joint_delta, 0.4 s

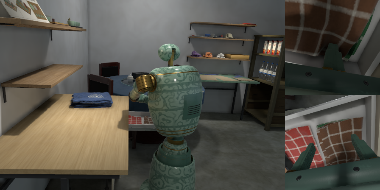R joints 85 42 -85 99 105 -98 -58, 525 -198 773, 3 4 -100, -57 -82 -5, 80. L joints 73 -14 -110 81 88 -94 99, 325 -121 645, 5 6 -100, -56 -83 -8, 0. Torso joints 220. Base. Camera -1005 1105 1397, 77 -59 -26, -60 -80 5

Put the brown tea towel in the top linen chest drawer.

L535504516543539469532515 B500500500
